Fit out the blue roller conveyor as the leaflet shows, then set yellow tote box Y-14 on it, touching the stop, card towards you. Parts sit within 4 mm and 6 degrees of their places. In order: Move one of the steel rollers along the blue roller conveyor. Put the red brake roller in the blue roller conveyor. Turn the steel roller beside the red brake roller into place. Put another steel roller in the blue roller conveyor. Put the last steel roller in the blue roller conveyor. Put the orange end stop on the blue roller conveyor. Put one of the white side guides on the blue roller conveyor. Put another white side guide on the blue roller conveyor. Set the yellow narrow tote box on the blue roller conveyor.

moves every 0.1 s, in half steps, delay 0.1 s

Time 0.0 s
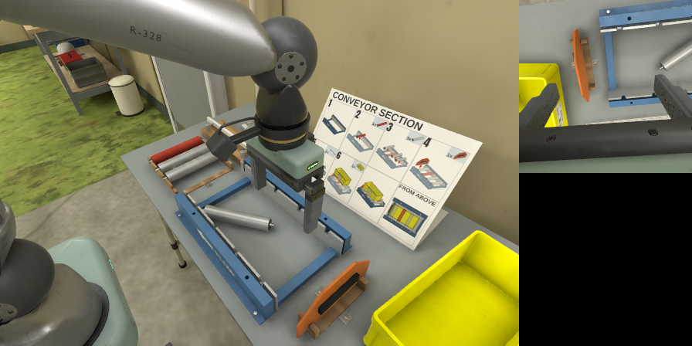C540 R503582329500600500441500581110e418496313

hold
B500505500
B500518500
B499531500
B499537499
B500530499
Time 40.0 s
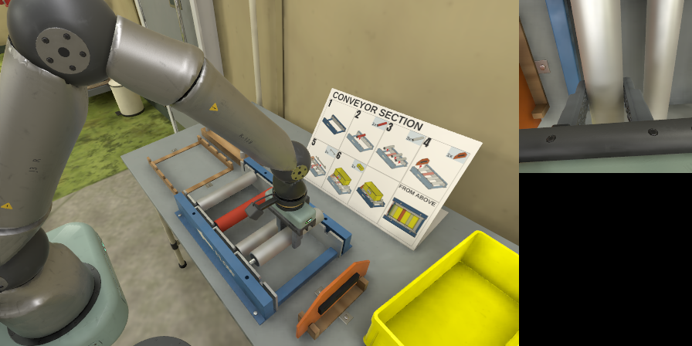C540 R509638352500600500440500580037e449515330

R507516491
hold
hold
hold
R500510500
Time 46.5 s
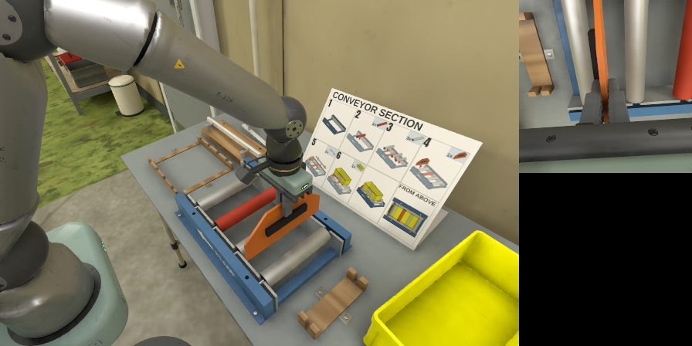C540 R504618360500600500440500580006e437507329

R435496584
R436496586
R434496585
R435496584
R435496584
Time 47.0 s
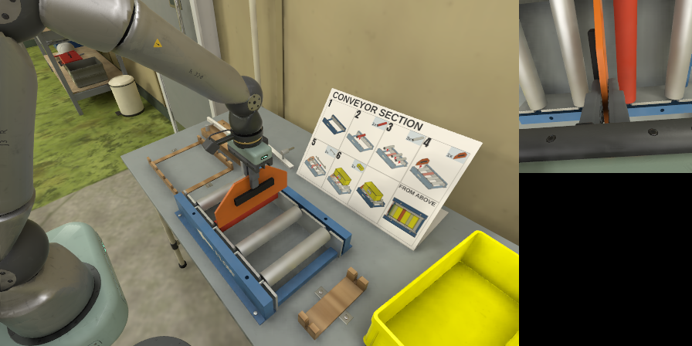C540 R486617383500600500440500580006e430504337

R436496586
R436498586
R436500586
R437502583
R438506581e499512537
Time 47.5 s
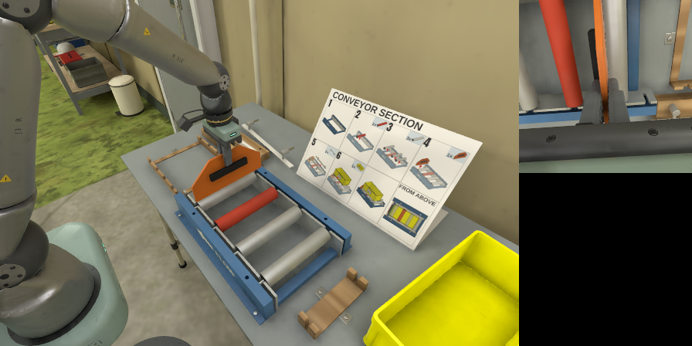C540 R470617404500600500440500580006e426505347

R444512572e503516535
R463522548
R479526525
R493516509
hold
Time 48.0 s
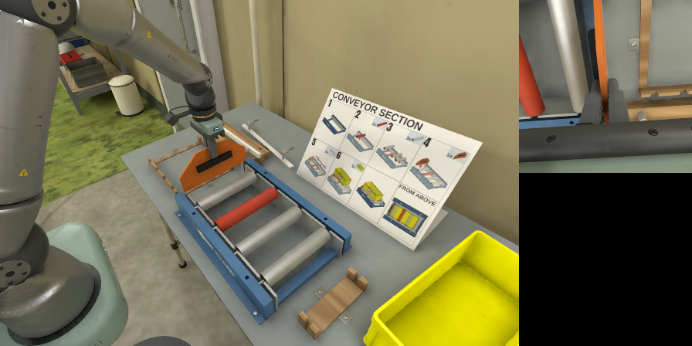C540 R458623421500600500440500580006e426509356

hold
hold
hold
R502506499
R502516499
R500520500
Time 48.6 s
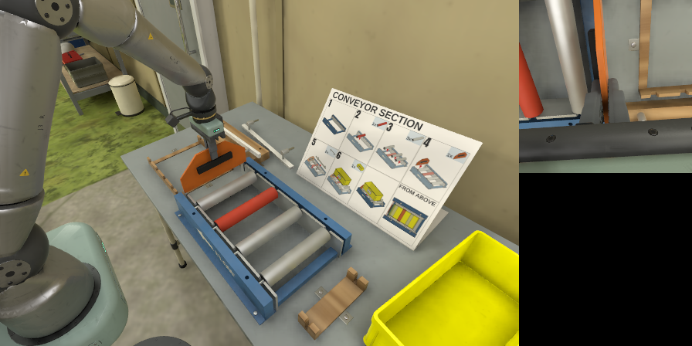C540 R458624421500600500440500580006e427509357

R498520501
R499524498
R499528498
R500528500
R500522500
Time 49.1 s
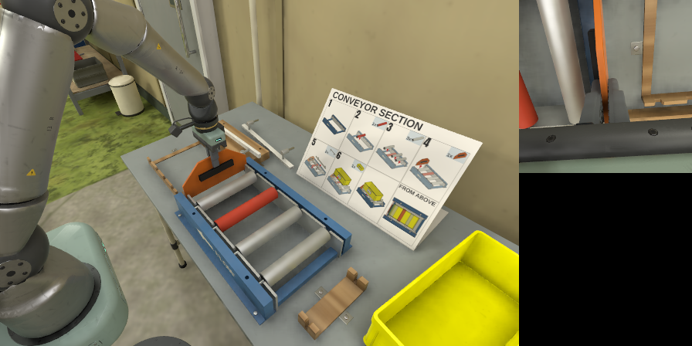C540 R458631421500600500440500580006e429512359

R500512500
hold
hold
R500502500500500500518
hold
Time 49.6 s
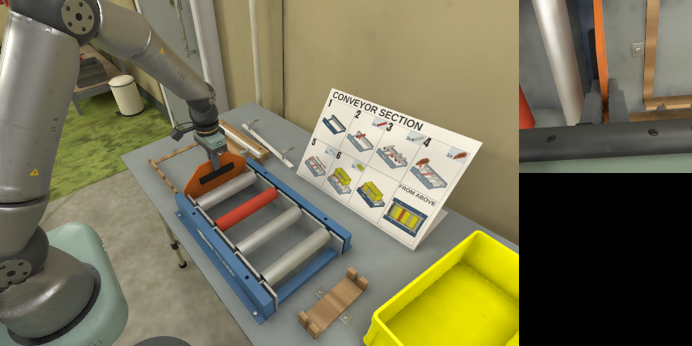C540 R458634421500600500440500580006e430513361

hold
hold
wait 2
R500478500
R501454502
R502432512500492500500
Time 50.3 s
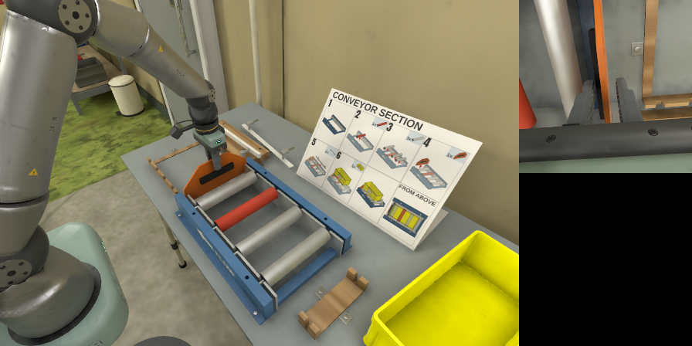C540 R458631421500600500440500580024e429512360

R504422528502480499503
R507434557506462498500
R509454582507446497500
R512476596507438497500
R511486598507436497503
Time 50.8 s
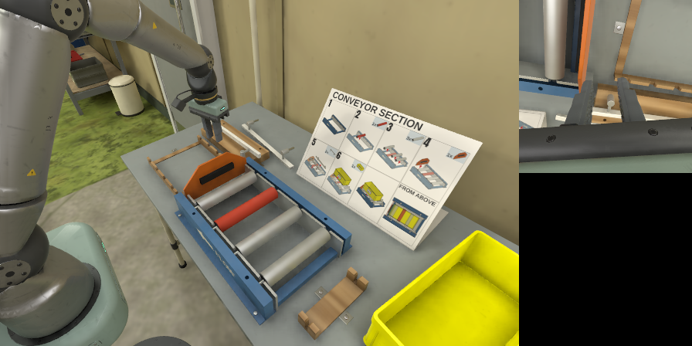C540 R460614435501600504417498556027e428511359

R511494596510436498500
R511500596511438500500
R511502596509438501500
R509506597510436503504
R508514595510436505500
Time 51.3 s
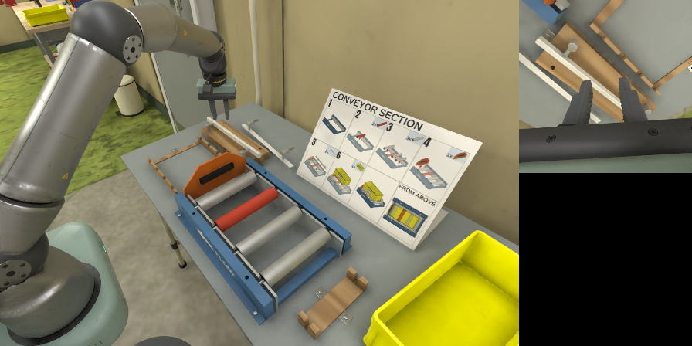C540 R462613459497599511400496504030e438525371

R510524595510438505500
R508544589508442504500
R505564577508448504500
R504580556506462504500
R504584533503476503503
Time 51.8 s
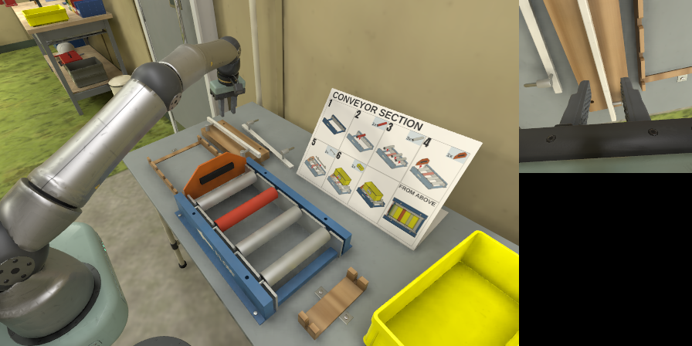C540 R464625485484598513416493446034e443555391

R500568517
R500546506
R501522502501500497500
hold
hold
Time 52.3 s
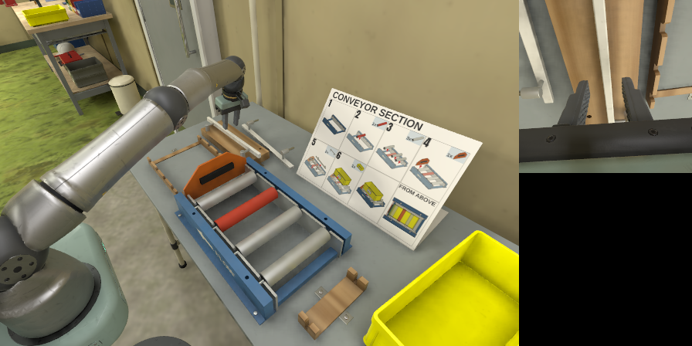C540 R465638488483598513420493440037e442570397

hold
hold
R500514500500500500497
R500530500500500500493
R497544499
R497550497
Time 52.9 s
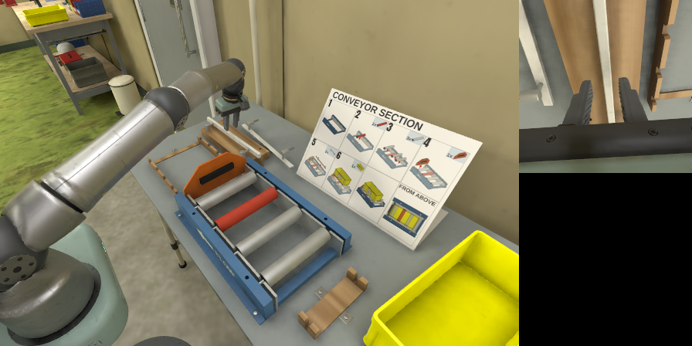C540 R465641488483598513420494440030e442571397

R499542498
R499530498
hold
R500504500
hold
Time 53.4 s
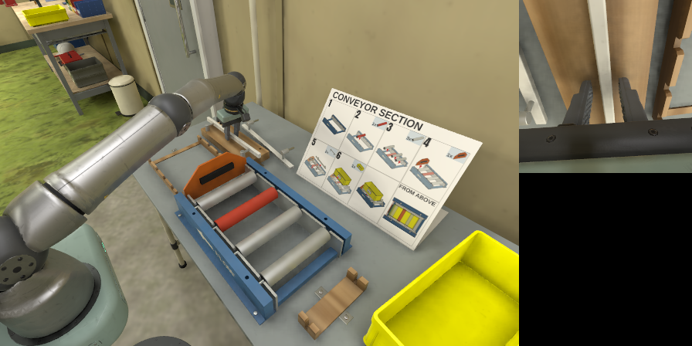C540 R464651487483598513420494440030e443575397

R498502501500500500470
hold
hold
hold
hold
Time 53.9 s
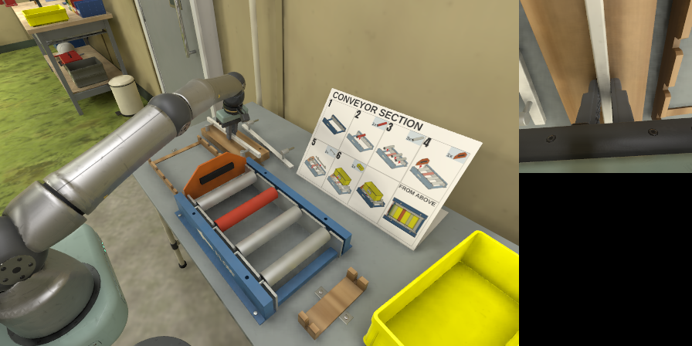C540 R464651487483598513420494440012e443575397

hold
R503476503
R503448501
R504414499
R502398495
R501392485
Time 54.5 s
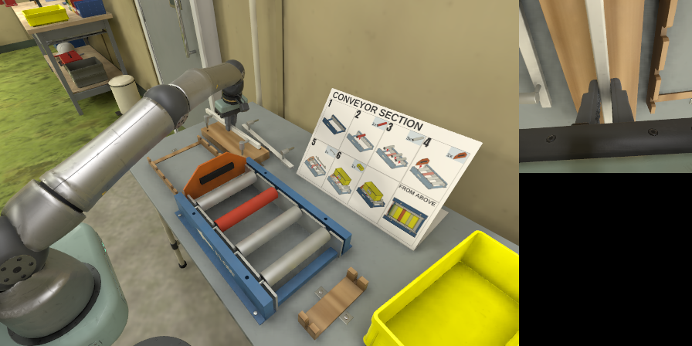C540 R464641487483598513420494440011e443569396

R502392471
R503402452e522414445
R504416432
R506436412
R503456401502500499500
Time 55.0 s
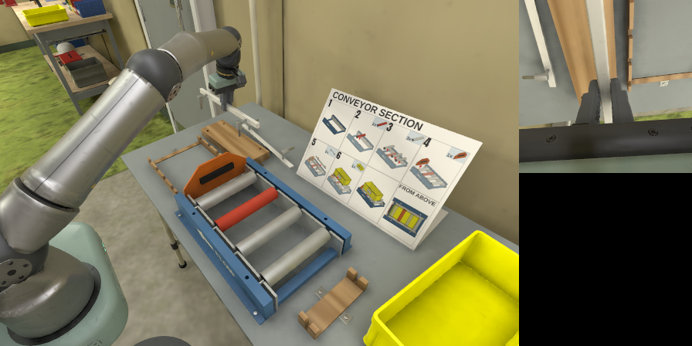C540 R465613475483598513420494440011e446547384

R505476393
R505488389
R505496389500498500500
R505498389499498498500
R505498389
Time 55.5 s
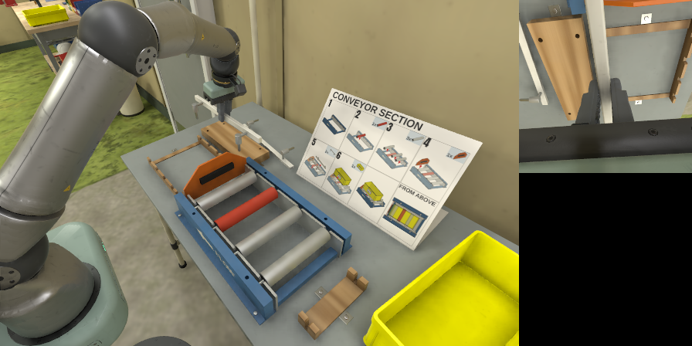C540 R466608448484598515420496440011e449524357

R506498391500500500500
R507500388
R505500389499500498500
R505498389
R505498389500500500500
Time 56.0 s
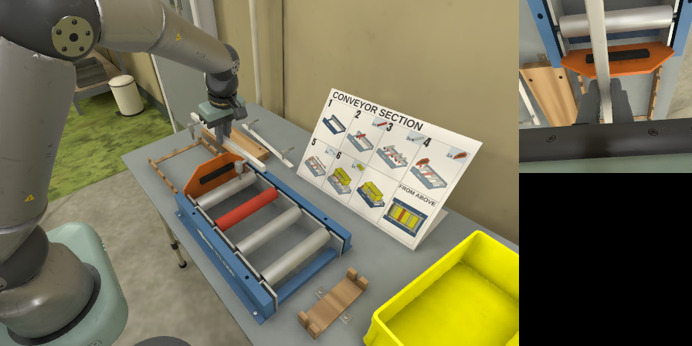C540 R468608415486598515420498440011e442510335

R507500388500500500500
R506502391499500498500
R504508392
R505518393500500500500
R507536399502500499500e482494458
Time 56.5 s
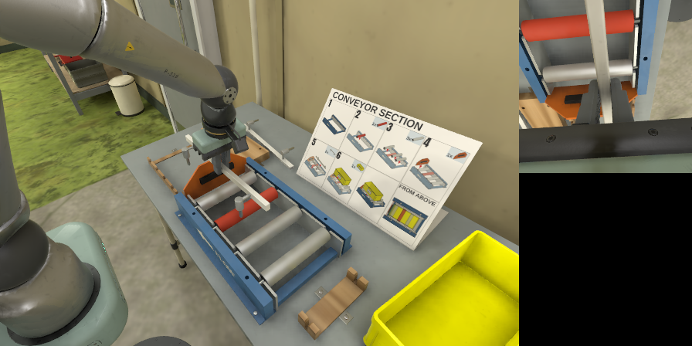C540 R469610384487598516420499440011e429502320

R505554411
R503574433
R501584457
R500572478
R500548494
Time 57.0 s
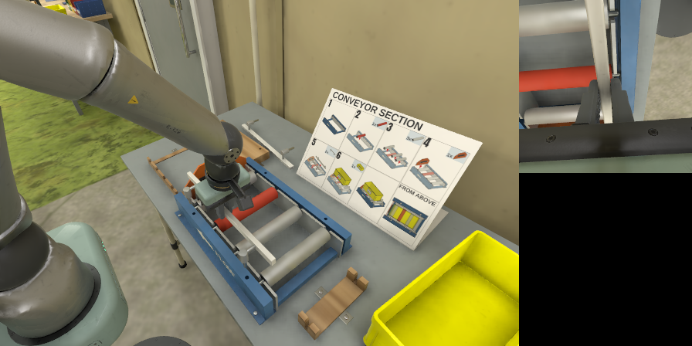C540 R470626366487598517420500440011e433504311

R500524500
hold
hold
hold
R502506499
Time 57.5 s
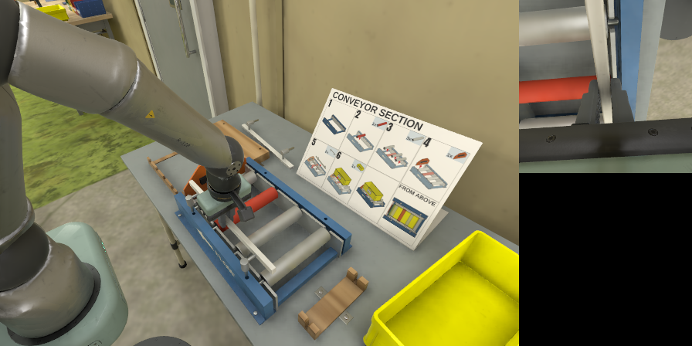C540 R470633365487598516420500440011e438507311

R502512499
R502510499
R500506500
R497502499
R495502498
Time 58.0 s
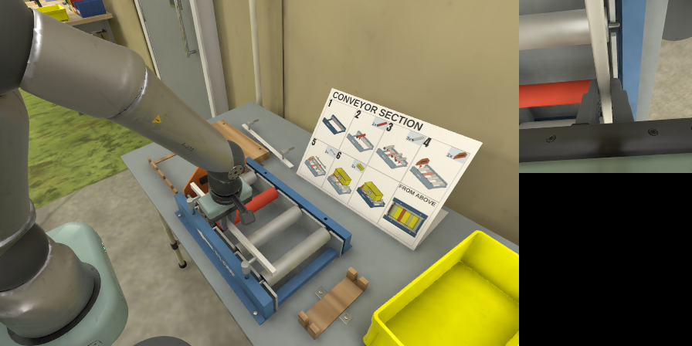C540 R470635365487598516420500440011e440508312

R494500496
R496502495
R497506497
R500510500498500501500
R500518500
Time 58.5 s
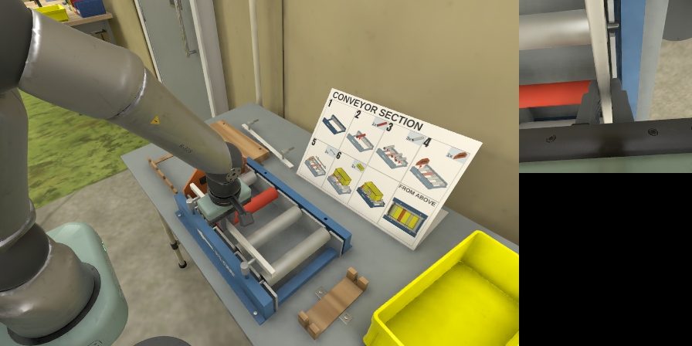C540 R470636365488598517420501440011e440508311

R500522500
R500524500
R500520500
R500510500
hold
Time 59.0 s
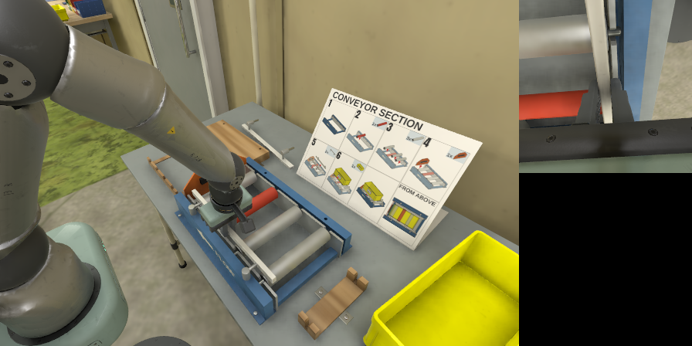C540 R470641365488598516420500440011e445511313

R500500500
hold
R500502500500500500519
hold
hold
hold
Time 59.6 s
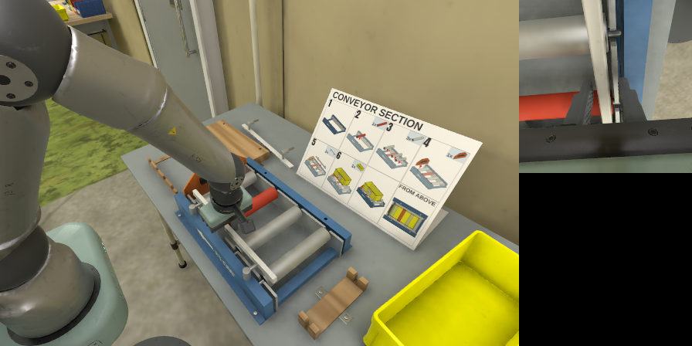C540 R470642365488598516420500440030e445511313

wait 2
R500476500
R501454504
R507444523496494495500
R515446550490486491500
R522462575485478489500
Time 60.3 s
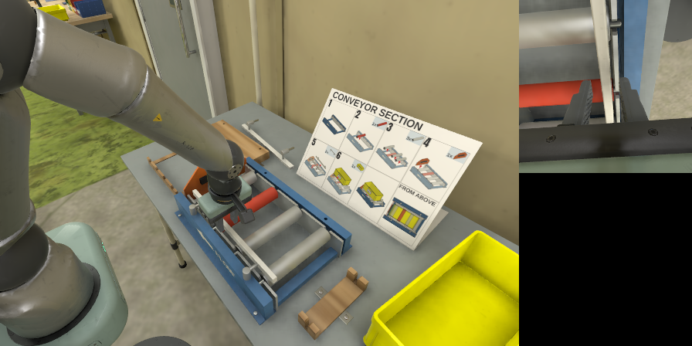C540 R471634367489598515421501438030e439507313

R526482591482472486503
R529494600482470481500
R530498602483470478500
R529500600486470480500
R532500601485470478500
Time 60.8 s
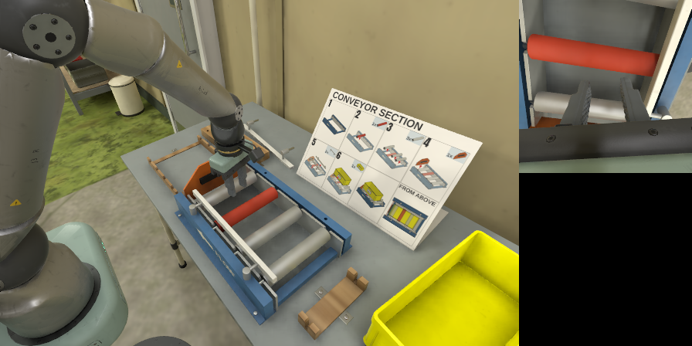C540 R478628391503600498439500420033e442510333

R532498601487470477500
R529498605489470476504
R529500605491470476500
R527500605492470473503
R523502607494470472500
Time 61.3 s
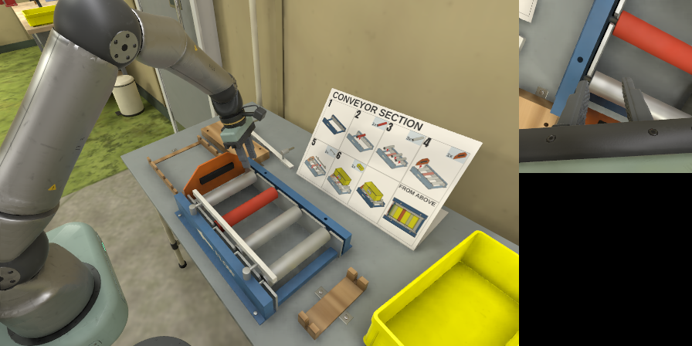C540 R486628420525596490464499407037e445520356

R521502607495470474500
R517504609496470474500e491548567
R513504608498468473503
R507504610498468473500
R503506610500468472500
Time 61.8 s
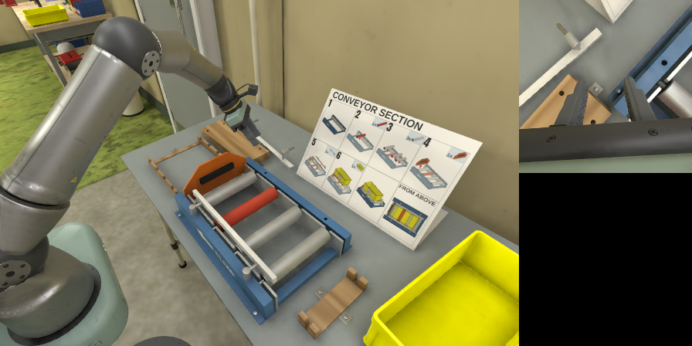C540 R491628450550587496492500400041e443533376

R497508612503468473500
R495508611505470473500
R490510610505470473500
R484512611507468474503
R483514609510468475500
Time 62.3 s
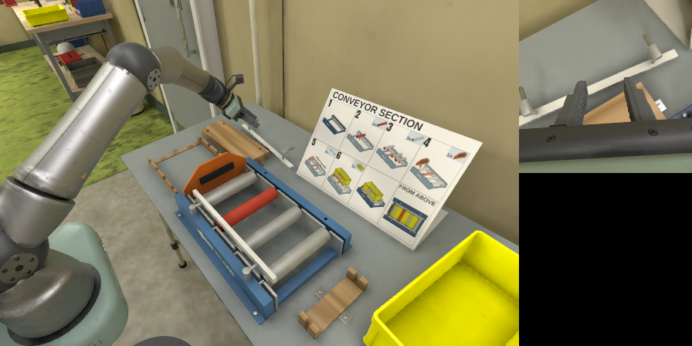C540 R490630480569571514521499402041e434547393

R483516609510470475500e472570545
R484522604509472478500
R486528593510474481500
R490532564508480486500
R496532534505488492500
